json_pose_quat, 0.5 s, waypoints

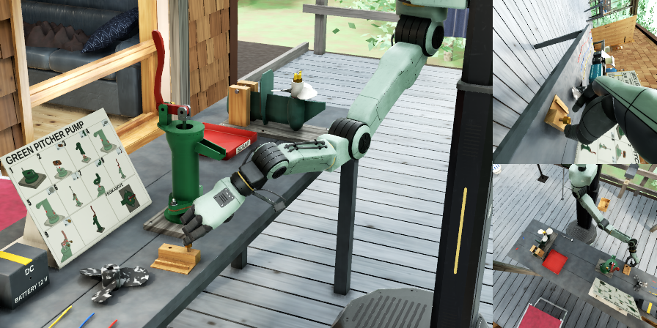R 417 751 856, 63 -12 -77, 19 98 0, 19, tips 19 29 148, 20 83 150, 8 53 90, -13 48 79. Base. Camera -402 2272 1761, 38 -84 -38, -91 -41 1
{"arm": {"position": [0.417, 0.751, 0.856], "rotation": [0.339, 0.088, 0.936, -0.033], "gripper": 0.019, "thumb": [0.019, 0.029, 0.148], "index": [0.020, 0.083, 0.150], "middle": [0.008, 0.053, 0.090], "ring": [-0.013, 0.048, 0.079]}, "base": [0.000, 0.000, 0.000]}

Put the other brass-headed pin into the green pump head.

{"arm": {"position": [0.434, 0.748, 0.837], "rotation": [0.338, 0.088, 0.936, -0.032], "gripper": 0.020, "thumb": [0.020, 0.029, 0.148], "middle": [0.008, 0.052, 0.090], "ring": [-0.013, 0.049, 0.080]}, "base": [-0.001, 0.000, 0.000]}
